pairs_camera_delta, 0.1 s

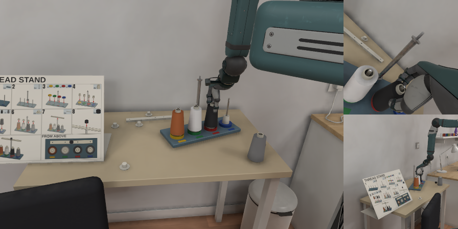R 171 -32 1002, -4 89 45, -14 -45 88, 36, tips 15 21 124, 24 72 125, 6 72 125. Base. Camera 1309, 3 -90 -44

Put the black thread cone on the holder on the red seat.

position x=+0 y=+0 z=+0 grip=-14 thumb thumb_x=+0 thumb_y=+1 thumb_z=+0 index index_x=+0 index_y=+0 index_z=+0 | base forward=+0 left=+0 turn_left=+0.0
